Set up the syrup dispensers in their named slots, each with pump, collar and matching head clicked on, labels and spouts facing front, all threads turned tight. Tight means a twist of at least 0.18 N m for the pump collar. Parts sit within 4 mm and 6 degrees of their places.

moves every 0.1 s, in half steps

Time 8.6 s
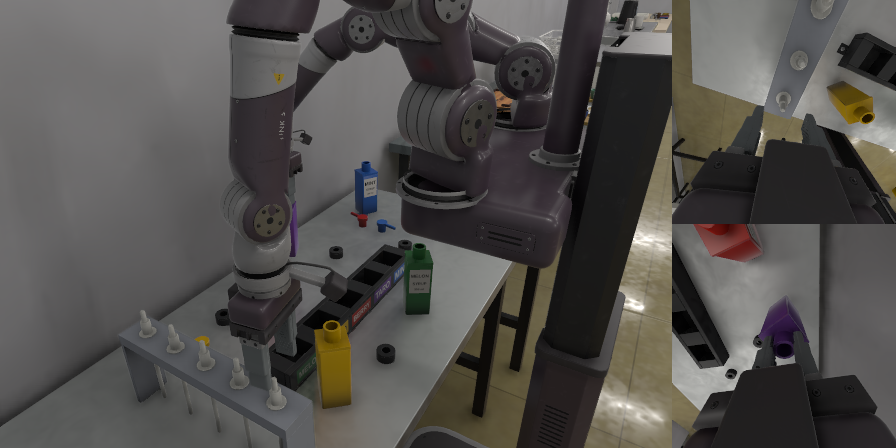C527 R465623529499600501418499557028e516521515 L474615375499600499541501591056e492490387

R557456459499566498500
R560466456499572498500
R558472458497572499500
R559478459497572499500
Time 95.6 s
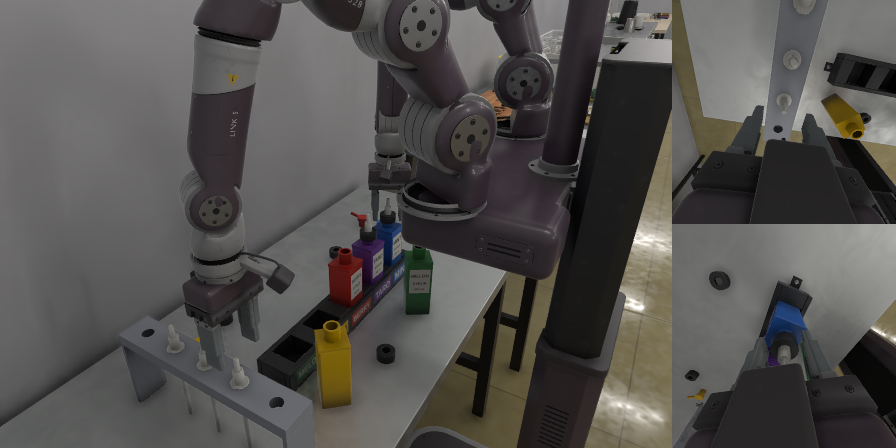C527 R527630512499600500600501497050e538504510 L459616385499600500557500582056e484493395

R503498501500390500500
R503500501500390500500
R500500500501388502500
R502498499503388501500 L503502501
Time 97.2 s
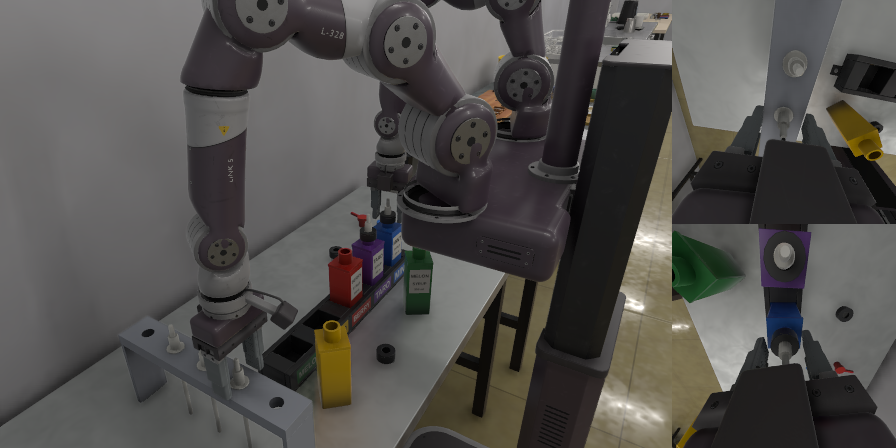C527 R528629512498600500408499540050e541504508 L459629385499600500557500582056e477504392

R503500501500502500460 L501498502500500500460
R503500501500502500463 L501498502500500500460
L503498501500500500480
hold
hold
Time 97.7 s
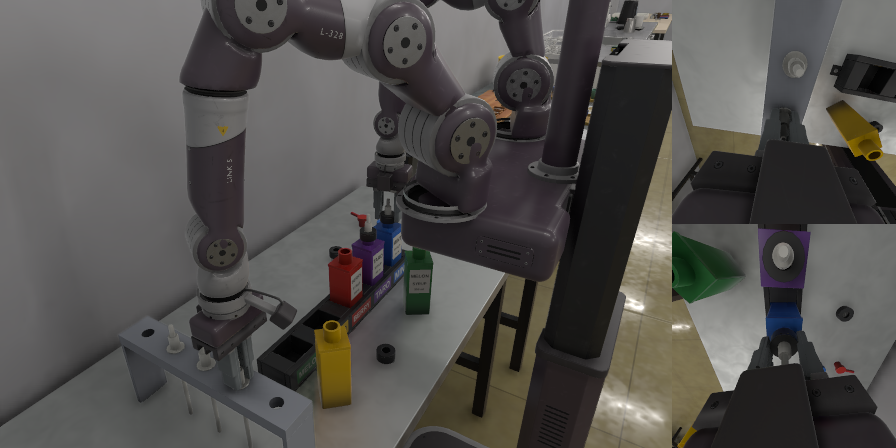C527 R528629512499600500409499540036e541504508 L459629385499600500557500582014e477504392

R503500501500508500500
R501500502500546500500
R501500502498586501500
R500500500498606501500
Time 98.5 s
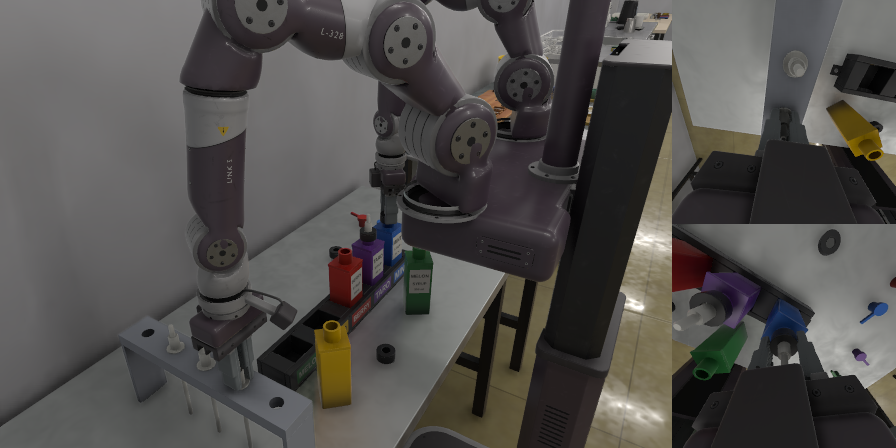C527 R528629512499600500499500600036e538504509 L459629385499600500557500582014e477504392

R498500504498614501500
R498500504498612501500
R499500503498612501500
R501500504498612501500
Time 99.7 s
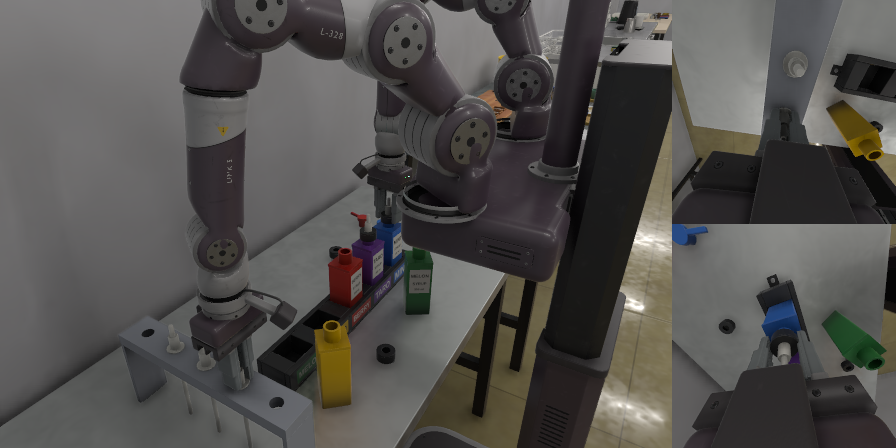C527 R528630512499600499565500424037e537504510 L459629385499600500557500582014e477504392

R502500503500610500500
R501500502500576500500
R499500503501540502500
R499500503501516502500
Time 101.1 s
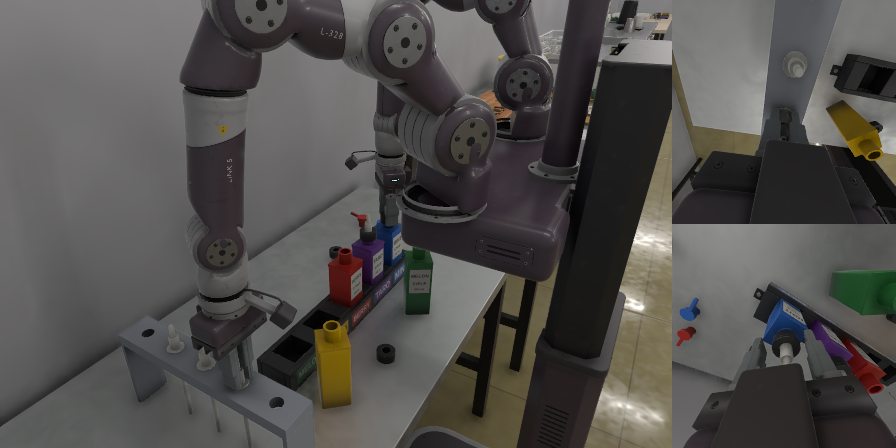C527 R528630512499600500513500401056e538504510 L459629385499600500557500582014e477504392

R503462501 L504456502
R511454505500492500500 L504428502
R522458511500480500500 L504408502
R540476523500460500500 L506396501
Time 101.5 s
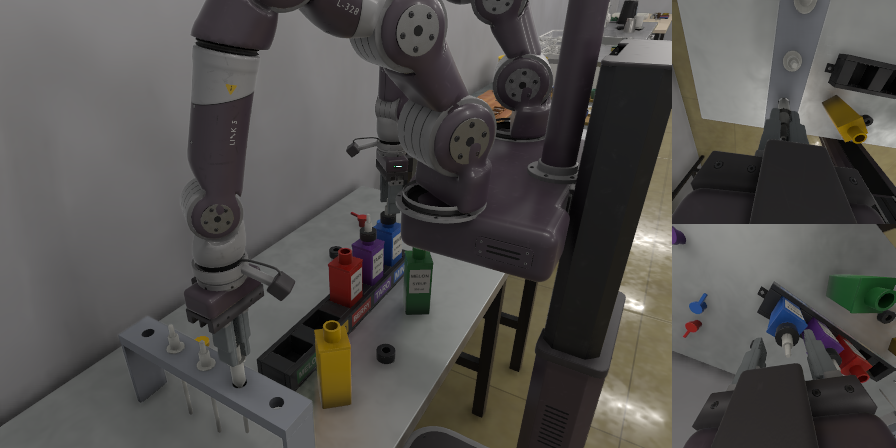C527 R529621513499600500519500402056e540495511 L459616386499600500556501583014e485493396

R556496532500442500500 L506392501
R561508536500434500500 L506392501
R559514537502430499500 L504394502
R553516534502430499500 L502398503
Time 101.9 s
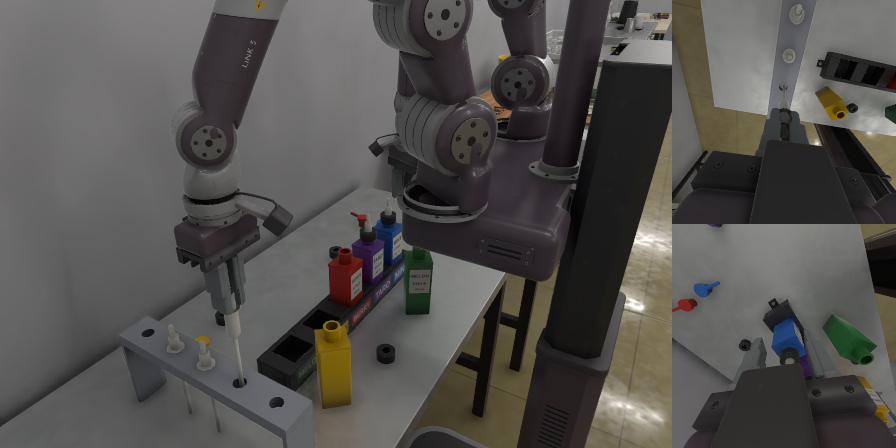C527 R539622519498600499555500417056e550496516 L459596386498600500556501583014e499480401

R548516535502428499500 L506404508
R544516535502428499500 L512418521
R539518536503430501500 L519436535
R537518536503430501500 L527456554
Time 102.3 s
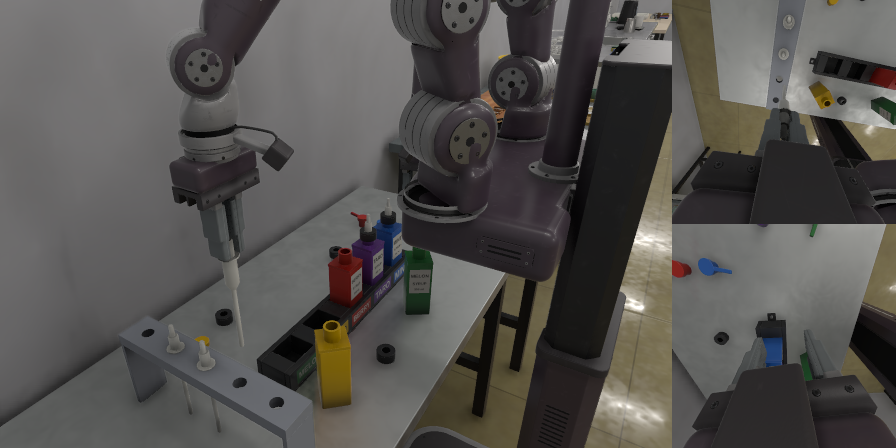C527 R550626528499600500592501462056e558500522 L461576390498600500557501582014e512472407

R535518537502430499500 L536476570
R530518537502430499500 L542492583
R529518538502430499500 L546502592
R526516541502430499500 L547506596
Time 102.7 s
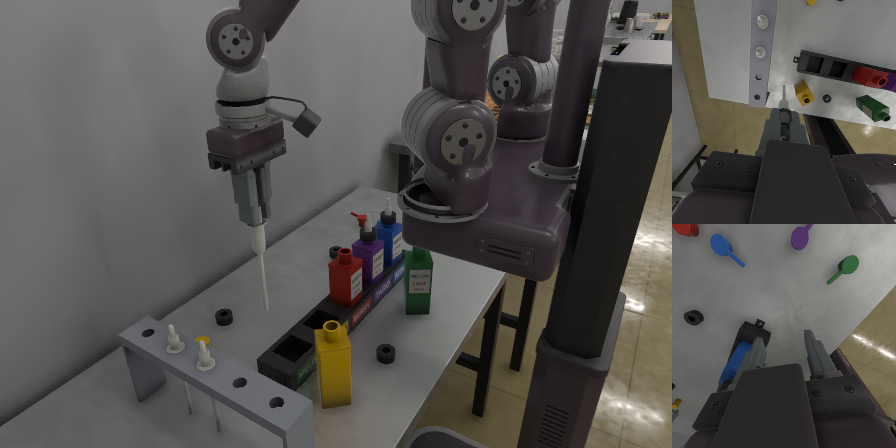C527 R556630535499600500600501507056e563504528 L468573404499600500557501582014e522470414

R526518541502430499500 L547508596
R521518541502430499500 L547508596
R519518542502430499500 L548508595
R518518544502430499500 L547506594
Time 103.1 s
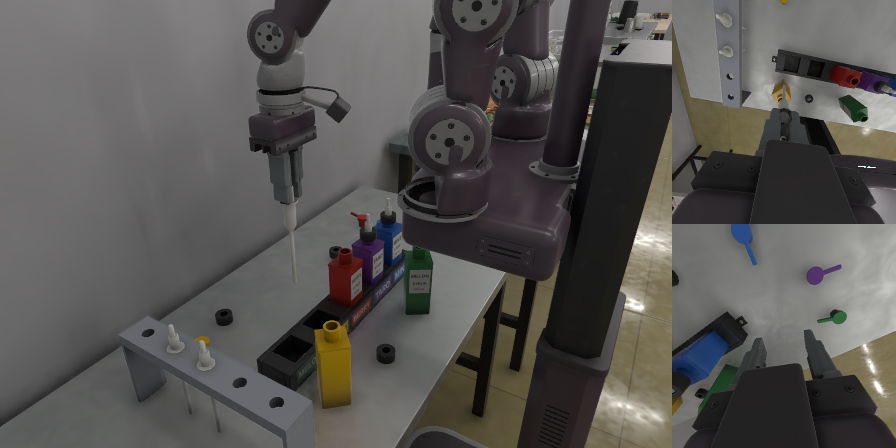C527 R561634545499600500579501561056e566508536 L479575427499600500557501582014e529469417

R517520546502430499500 L546506595
R514524546500430500500 L547506596
R513526547500430500500 L547508596
R513528547502430499500e507530549 L547508596
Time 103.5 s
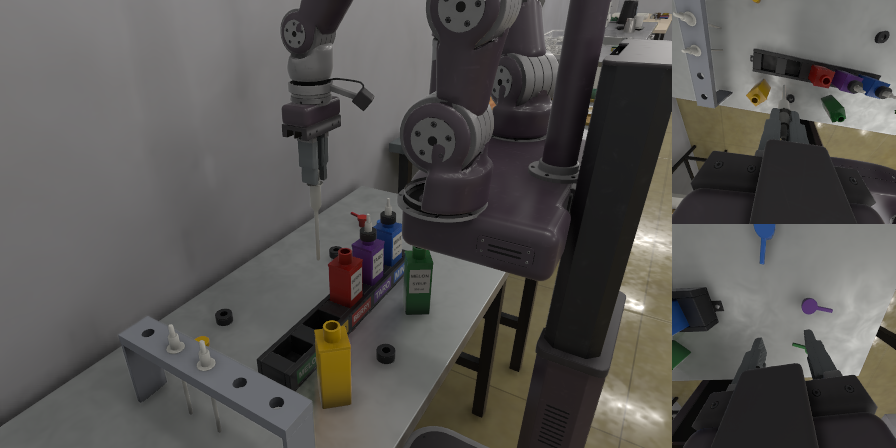C527 R563638554499600500544501590056e569513545 L487576445498600500557501582014e529469420

R512534550503430501500e506534547 L546508595
R510544549503430501500 L543512594
R511552544501432502500 L542518590
R507550532501446502500 L535526568
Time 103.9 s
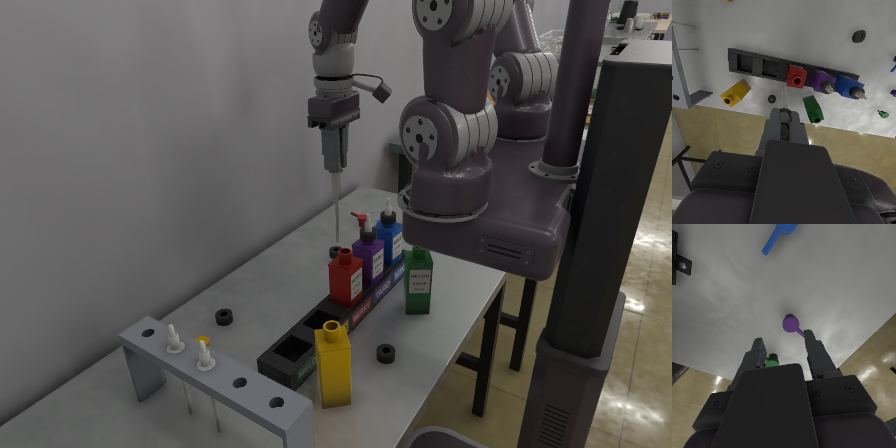C527 R566647565500600500493500600056e570523554 L497578466499600500557500582014e526470429

R504548517501464502500 L522534543
R502534503503482501500 L511528519
R501520497 L503520505
R499508496 L501510497
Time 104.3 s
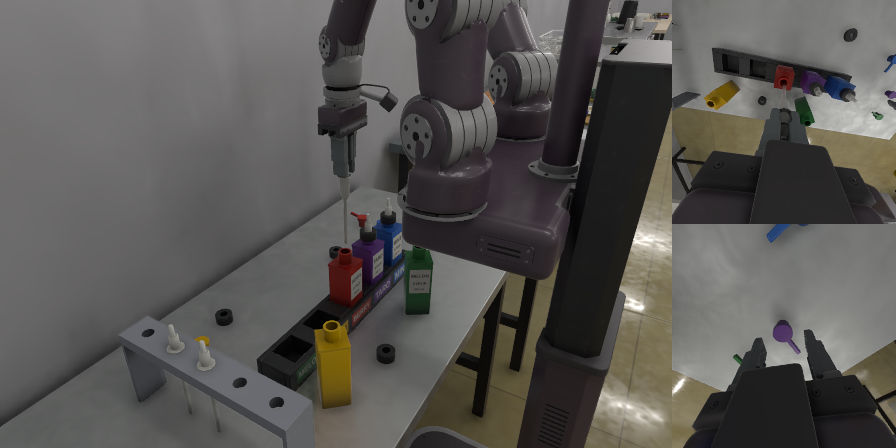C527 R566656568500600501470499595056e570531557 L501585474500600501557499582014e524473436

R501500497500500500500
R501498497
hold
hold
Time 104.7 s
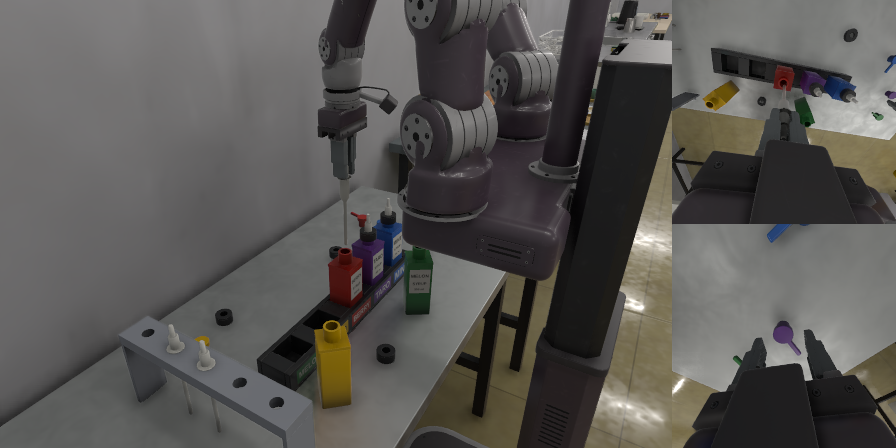C527 R566657568500600500470500595056e570531557 L501586474500600501557499582014e523473436

hold
hold
R498496494 L500500493
hold
hold
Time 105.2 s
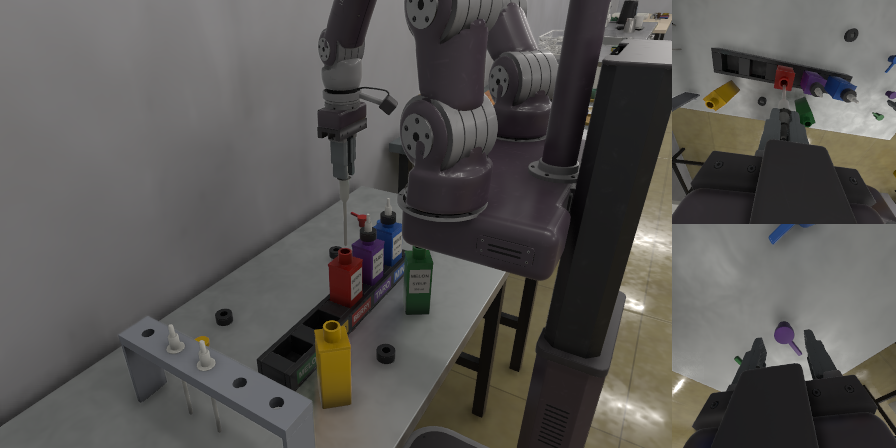C527 R566657568500600500470499595056e570531557 L501586474500600501557499582014e523473436

hold
L501506497
L499514496
L499528496
L501542497
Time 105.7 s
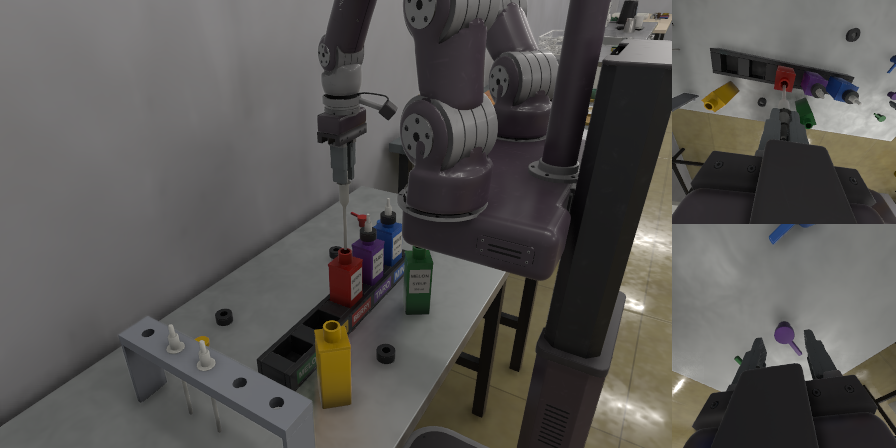C527 R566657568500600500470500595056e570531557 L500588474500600501557499582014e522474439

L501560497
L501574497
L501580497
L501578497
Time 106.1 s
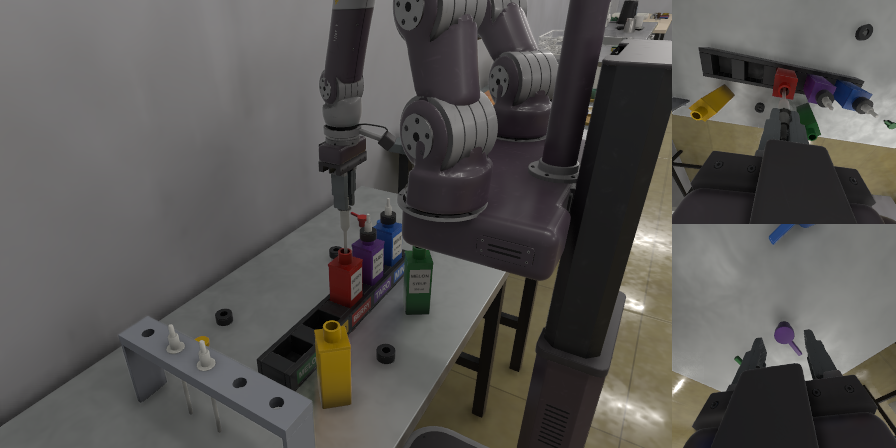C527 R566657568500600500470499595056e570531557 L500602474500600501557500582014e515482450

L501566497
L501554497
L501546497
R501500497 L501540497
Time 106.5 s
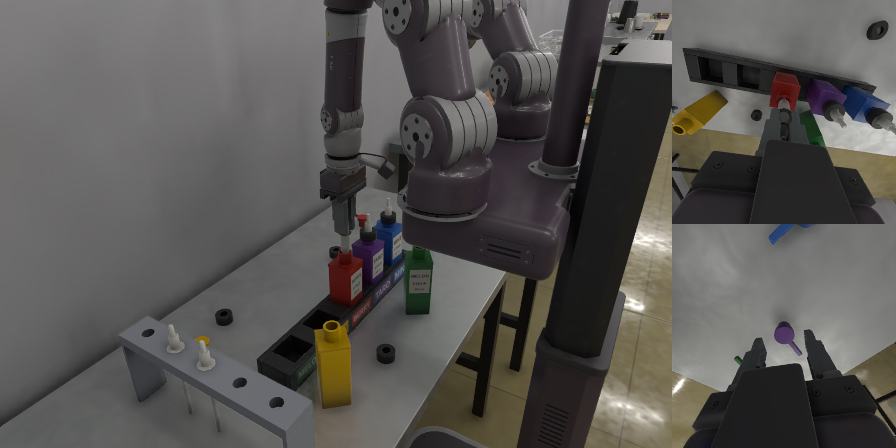C527 R566657568500600500470499595056e570531557 L500617474500600501557499582014e509491459

R501512497 L501534497
R499526498 L501530497
R499536498 L501526497
R501538497 L501520497
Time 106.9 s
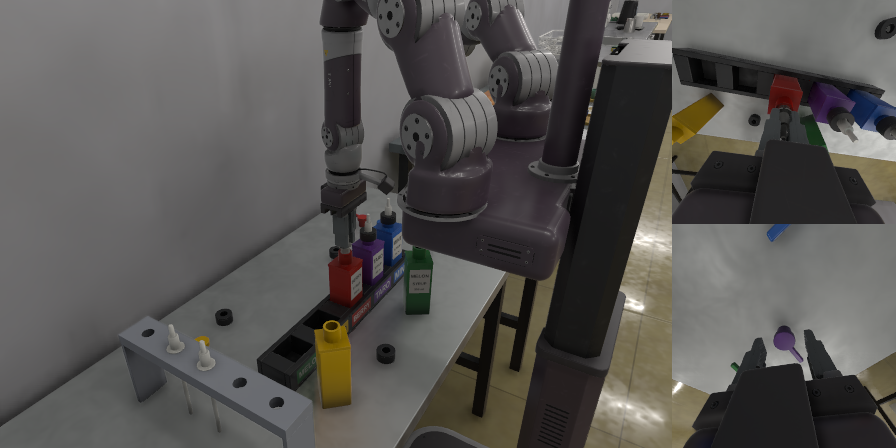C527 R566662568500600500470500595056e569536558 L500624473499600501557500582014e507498463

R501530497 L501514497
R501520497 L501508497
R501510497 L501504497
R501504497 L501502497
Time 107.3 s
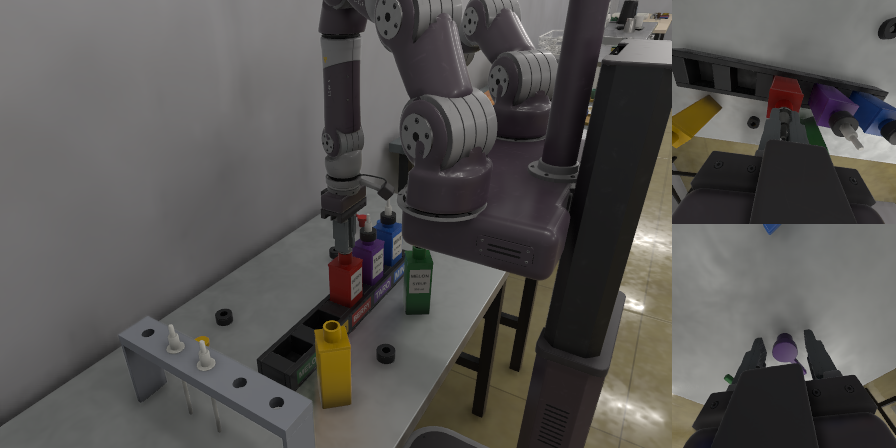C527 R566667568500600500470500595056e569541558 L500627474499600501557500582014e506500464

hold
hold
R502498499500500500460
R502498499500500500460e507502478 Le504500492
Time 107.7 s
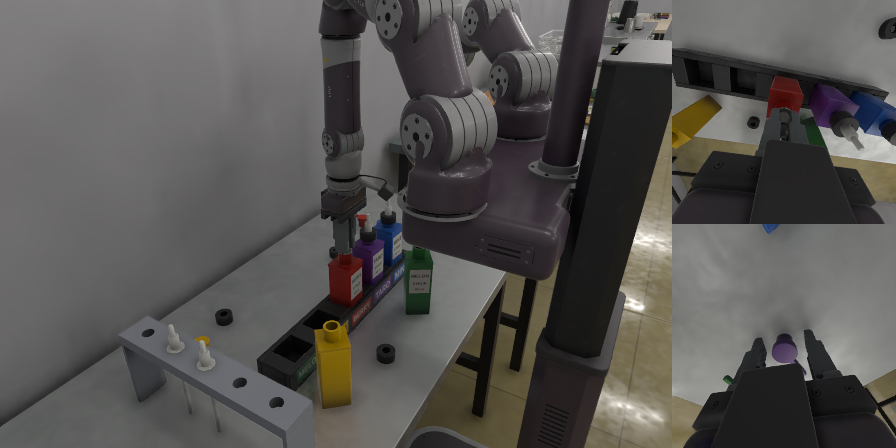C527 R566667568500600500470500595051e569541558 L500627474499600501557500582014e506500464

R501498497500500500460
R501496497500500500490
R501498497500500500490
R501498497500500500490
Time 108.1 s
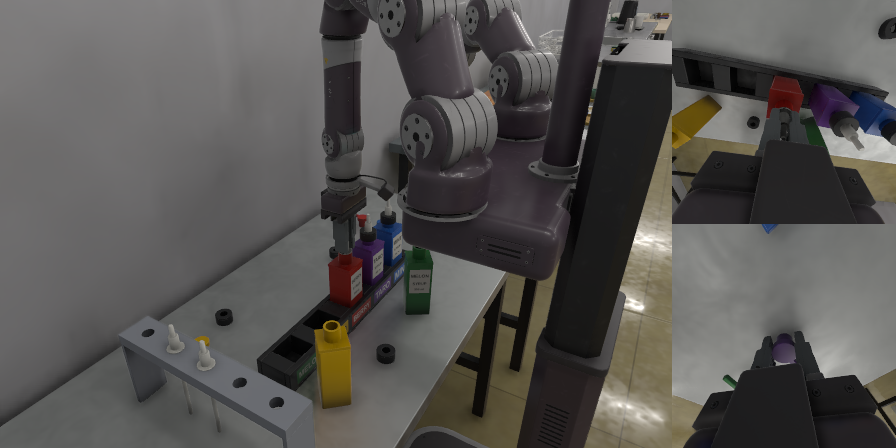C527 R566667568500600500470500595030e570541557 L500627474499600501557499582014e507500463

hold
hold
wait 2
R501482497e505486482 L501498497500500500540
R501466497 L501496497500500500540
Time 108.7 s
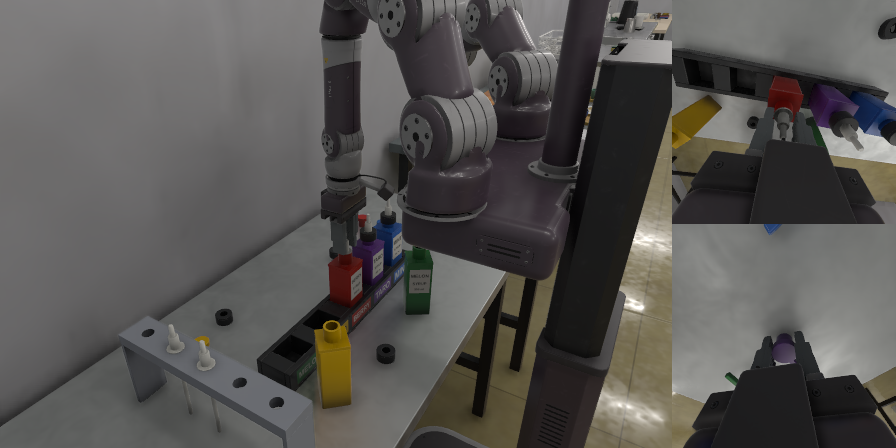C527 R566665568500600500470500595030e570540556 L500627474499600501557500582044e507500463

R500466500 L502484496500500500527e500484500
R501476497 L501466497
R500488500 L502448499
L501440497
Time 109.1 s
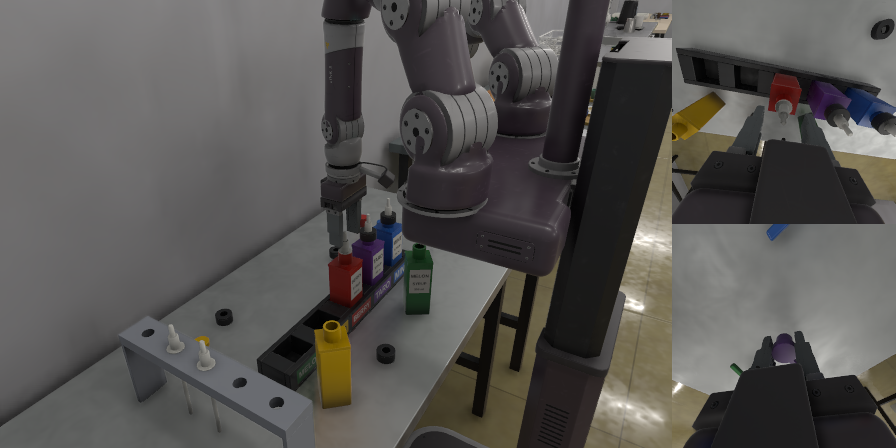C527 R566661568500600500470500595030e570536555 L500619474499600501557499582056e508494461

L501444497
R501496497 L501456494
L499472496
L499482498
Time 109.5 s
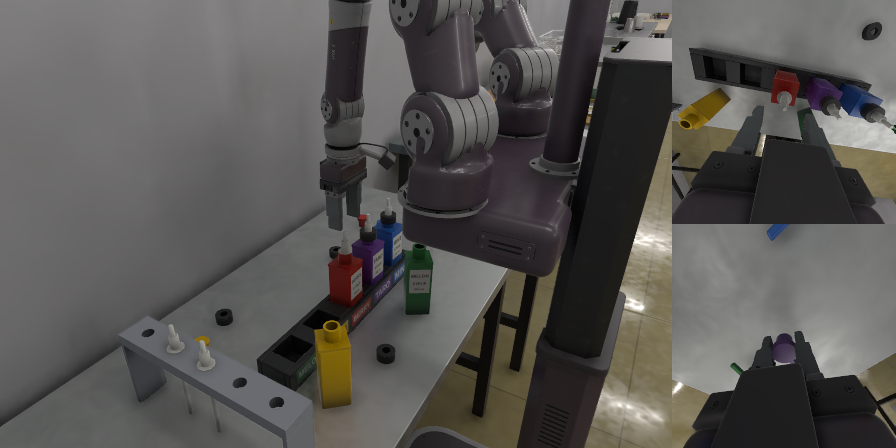C527 R566661568500600500470500595030e570536555 L500611473499600501557499582056e512487455

hold
hold
hold
B500496500
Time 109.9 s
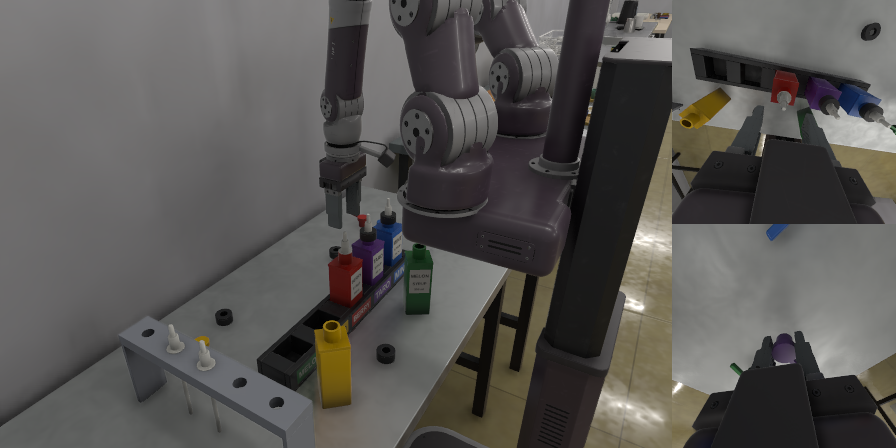C527 R566661568500600500470500595030e570536555 L500610474500600501557499582056e512486454

B500485500
B501469500
B501456500
B501449500
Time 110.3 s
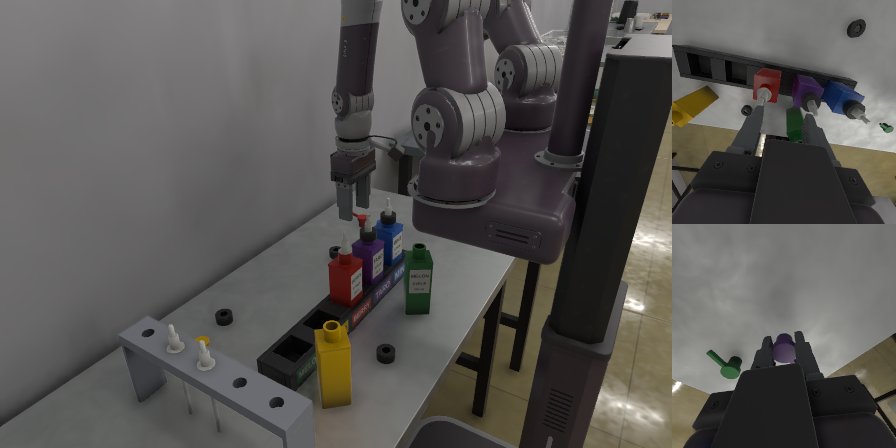C527 R573661579500600500470500595030e577536564 L508610485500600501557499582056e518486463

B501450500
B501457499
B501471499
B500487500
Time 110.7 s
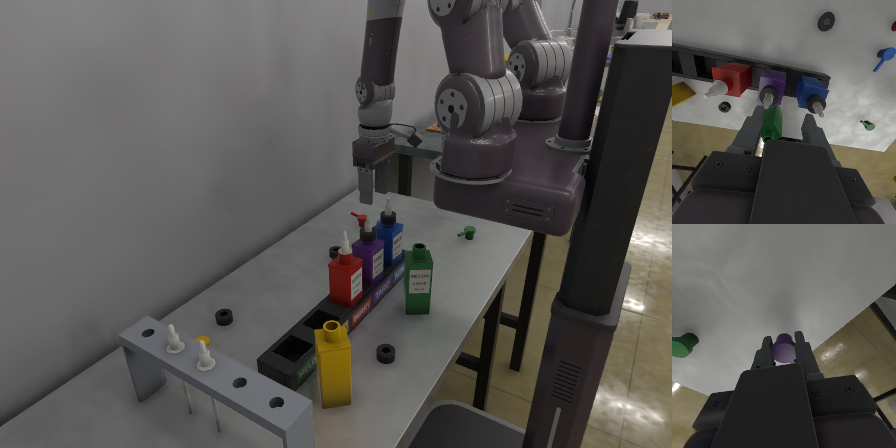C527 R583662594499600500470500595030e587535579 L517610500499600500557500582056e528486478

hold
hold
hold
hold
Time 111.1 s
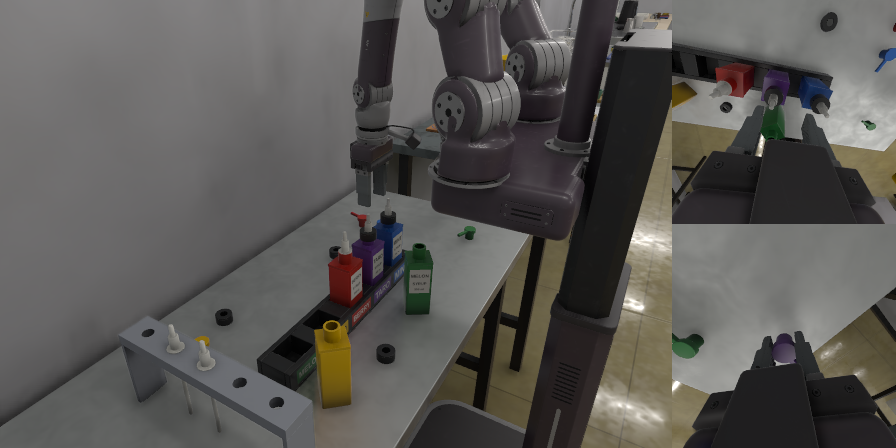C527 R582661592500600500470500595030e587536580 L516610498500600501557499582056e528486479

hold
hold
hold
hold
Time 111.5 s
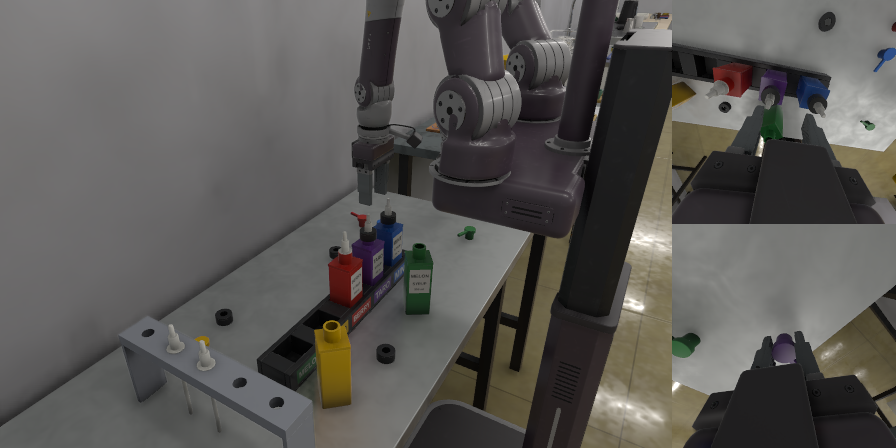C527 R583661593500600500470500595030e587536580 L517610499500600501557500582056e529486479

hold
hold
R502478499500502500500 L490498482500496500500
R499456496500504500500 L476498461500490500500
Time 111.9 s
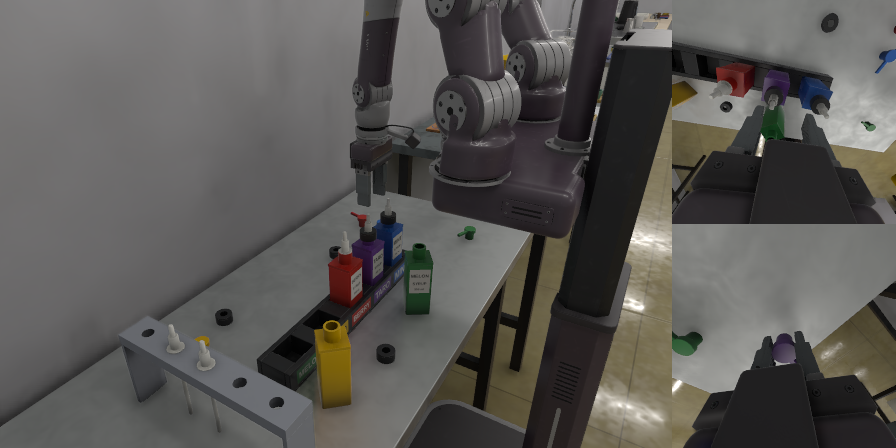C527 R583658593500600500471500596030e587534580 L515610496500600501555500584056e528486478

R493434486500508500500 L459500436500484500500
R485424474500514500500 L446500418500476500500
R476422461500518500500 L444500408500470500500
R467426448499522498500 L446500404500466500500
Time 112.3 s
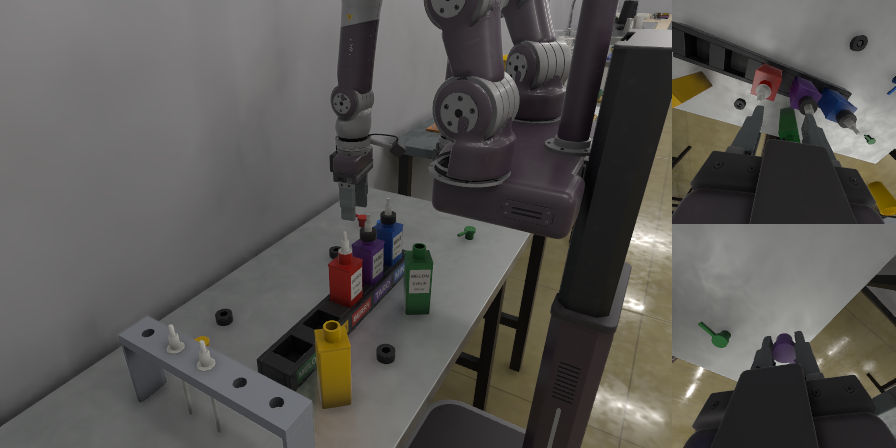C527 R579643587500600501481499598030e585520574 L504610480500600501539499592056e520485469

R459434436497524499500 L453500404498464501500
R452442426498528501500 L459500405498462501500
R447450420498530501500e460452435 L463498404498462501500
R445456416500532500500e458458432 L469498402498462501500e486498461
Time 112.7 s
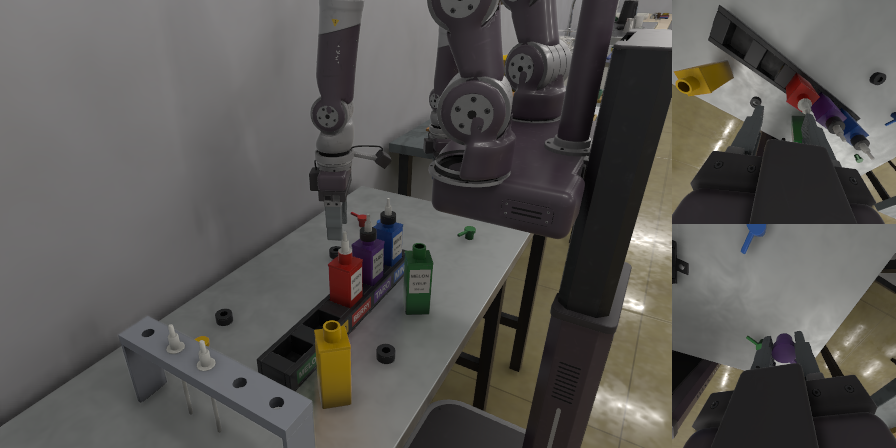C527 R568632571500600501502499600030e578507562 L495610460500600501513499599056e513485455

R444460415499532498500e460466428 L476500402498462501500
R444462415497534499500e462466427 L482500400498462501500e492500460
R444462415498534501500e466466429 L489500399498464501500e499500464
R444462415498536501500e472468427 L493502395498464501500
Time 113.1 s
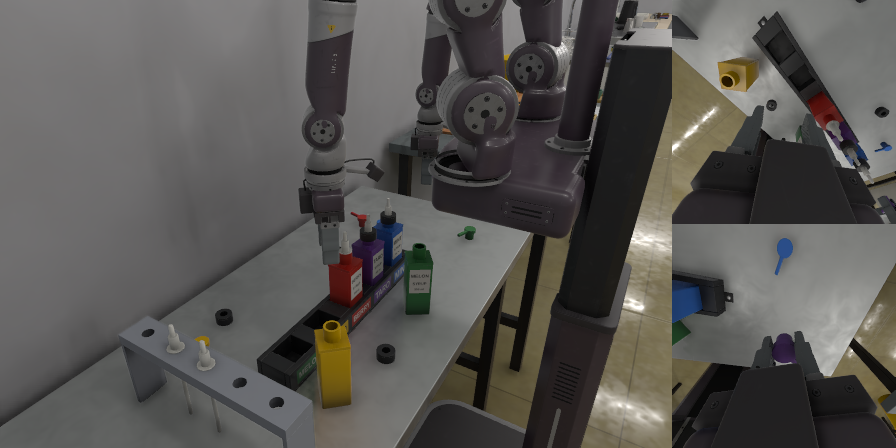C527 R556624554500600501526499597030e569500547 L492611439500600500486500599056e510485441

R442462416498536501500 L498508392500464500500
R443464413498536501500 L502516394498466501500
R444464412498536501500 L504528407498470501500
R443462413498536501500 L506536423498476501500
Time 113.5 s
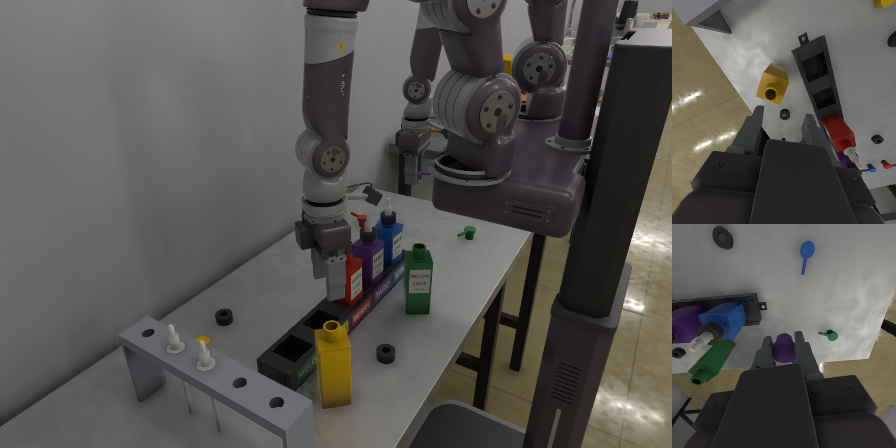C527 R546617538500600501548499588030e566493532 L492614420499600501465499594056e508489426

R443462413497534499500 L505544451498484501500
R444462415497534499500 L503548473497490499500
R445464416497534502500 L503538491497494499500
R443464418497532502500 L502522499
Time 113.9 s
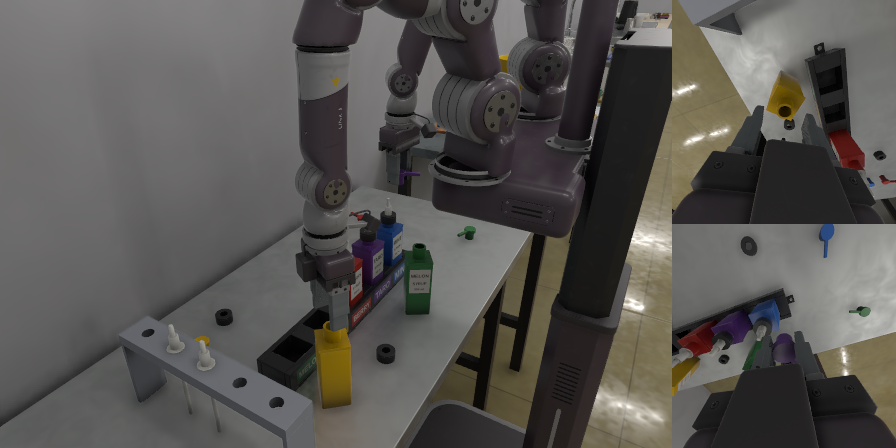C527 R533608518500600501570499572030e565490519 L492624413500600500457500590056e503497418

R442464416497530499500 L504508502
R444464415497528499500 L503502501
R443468413498524501500
R445476416498522501500
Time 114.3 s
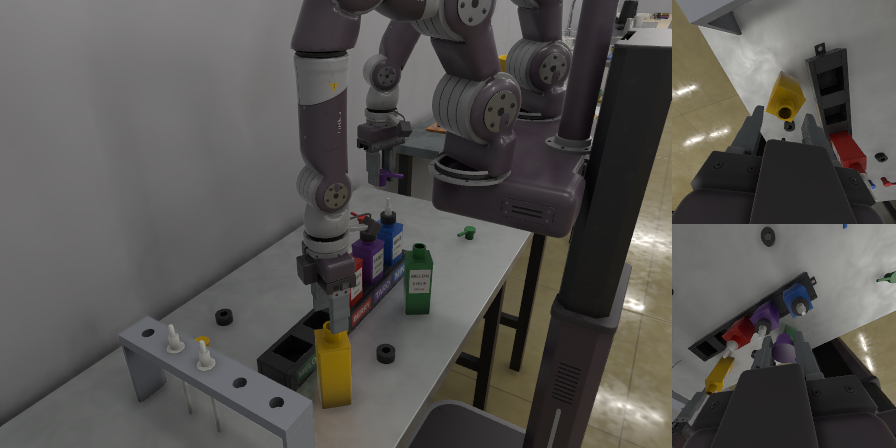C527 R521601500500600501582499557030e562489510 L492625413499600500457500590056e502498418

R454492430498518501500
R465508449498514501500
R481516472
R493518490
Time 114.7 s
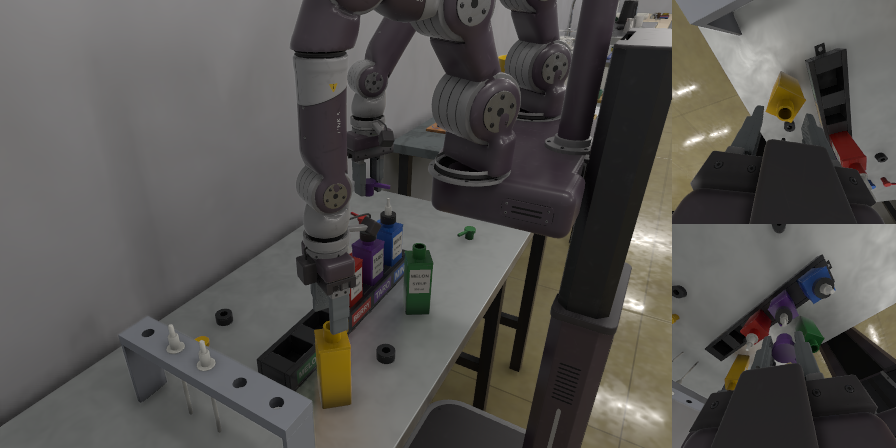C527 R514602491500600501586499550030e558493504 L492625413499600500457500590056e502498418

R502514499
R503508501
R502504499
R500502500
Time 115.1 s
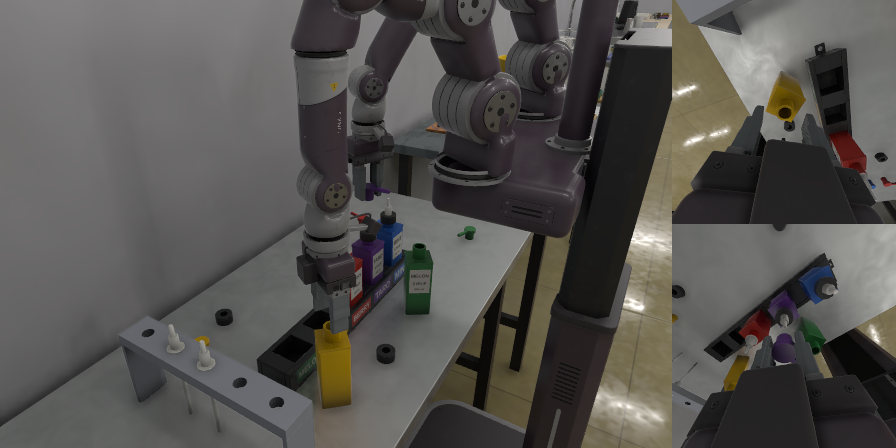C527 R514605491500600500587500550030e557494504 L492625413499600500457500590056e502498418

hold
hold
hold
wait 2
R505500504 L503498505
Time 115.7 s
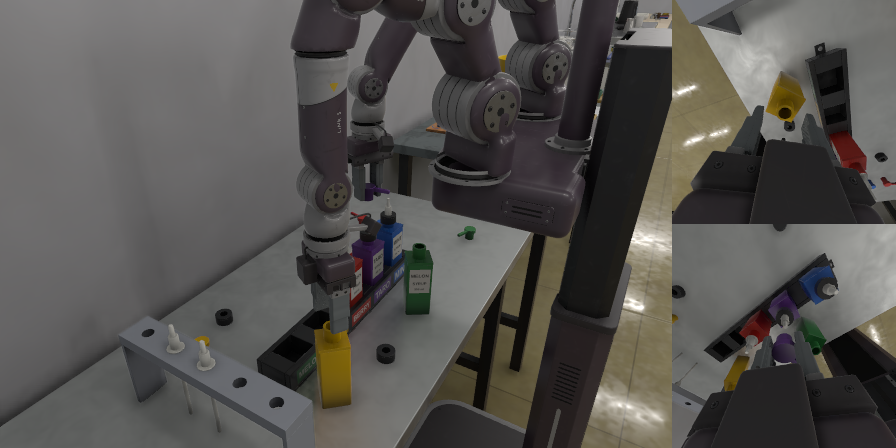C527 R514605491500600500587500550030e556494504 L492625413499600500457500590056e502498418

hold
hold
R504498502 L503496501
hold
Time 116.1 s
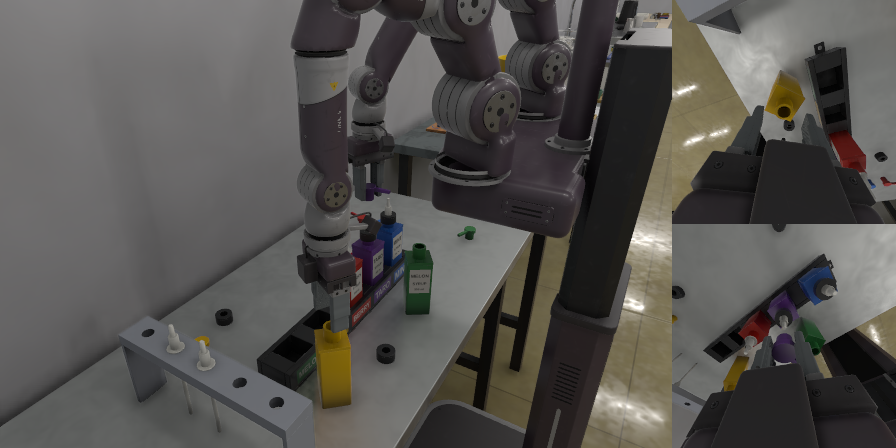C527 R515605491500600500587500550030e557494504 L492625413500600500457500590056e502498418

L503498501
R503498501500506500500
R501498502500510500500
R501504502500512500500
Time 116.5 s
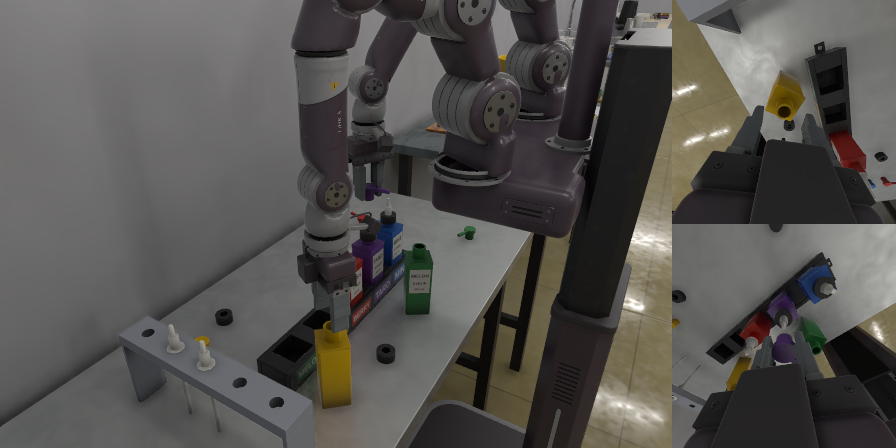C527 R514605491500600500589500546030e557494504 L492625413500600500457500590056e502498418

R503510501500512500500
R503518501500508500500
R503524501
R503526501
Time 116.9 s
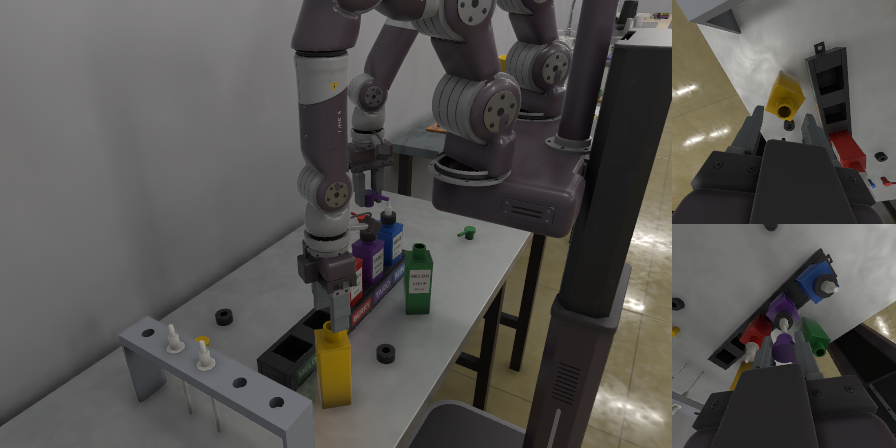C527 R514610491500600500591500542030e555497504 L492625413500600500457500590056e502498418

R503524501
R503518501
R501512502
R501508502
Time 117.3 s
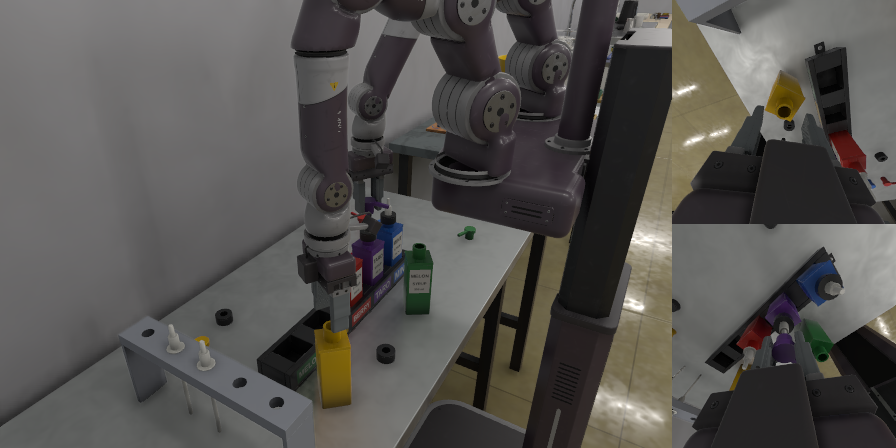C527 R514614491500600500591500542030e553500503 L492625413500600500457500590056e502498418

R501508502
R503508501
R503508501
R503508501
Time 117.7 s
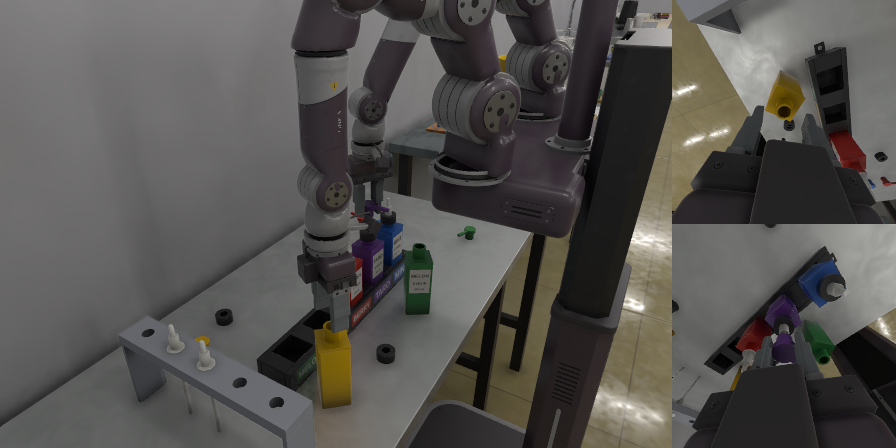C527 R514615491500600500591500542030e552501503 L492625414500600500457500590056e502498418

R503508501
hold
hold
hold
R503508501
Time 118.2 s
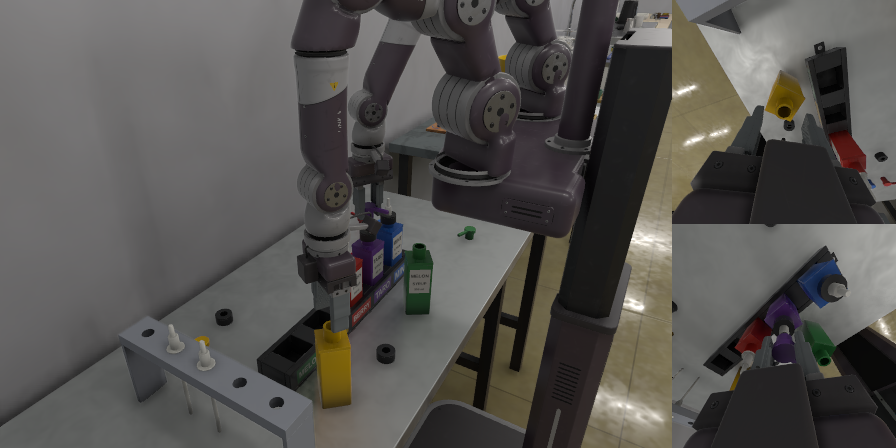C527 R514616491500600500591500542030e551502503 L492625414500600500457500590056e502498418

R503518501
R503520501
R503518501
R504518502
